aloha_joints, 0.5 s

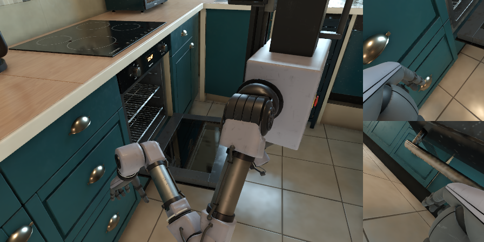R joints -17 16 52 122 -53 -139, 200 -210 144, 33 34 -88, 62 63 48, 96, tips 15 -13 123, 26 106 124, 5 106 126, -16 106 122, -40 102 103. L joints -7 40 133 38 -97 23, 364 354 529, -31 0 -95, -95 8 31, 96, tips 15 12 123, 26 -105 124, 5 -106 125, -16 -106 122, -40 -102 103. Torso joints 70. Base. Camera -92 728 1219, 45 -69 -56, -85 -52 -4
[-0.126, 0.693, 2.326, 0.662, -1.700, 0.407, 1.00, 0.015, 0.012, 0.123, 0.026, -0.105, 0.124, 0.005, -0.106, 0.125, -0.016, -0.106, 0.122, -0.040, -0.102, 0.103, -0.295, 0.271, 0.909, 2.127, -0.934, -2.418, 1.00, 0.015, -0.013, 0.123, 0.026, 0.106, 0.124, 0.005, 0.106, 0.126, -0.016, 0.106, 0.122, -0.040, 0.102, 0.103, 0.070, 0.000, 0.000, 0.000]

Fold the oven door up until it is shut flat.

[-0.106, 0.674, 2.315, 0.653, -1.714, 0.392, 1.00, 0.015, 0.012, 0.123, 0.026, -0.105, 0.124, 0.005, -0.106, 0.125, -0.016, -0.106, 0.122, -0.040, -0.102, 0.103, -0.460, 0.318, 1.251, 2.124, -0.848, -2.259, 1.00, 0.015, -0.013, 0.123, 0.026, 0.105, 0.124, 0.005, 0.107, 0.126, -0.016, 0.106, 0.122, -0.040, 0.102, 0.104, 0.070, 0.000, 0.000, 0.000]
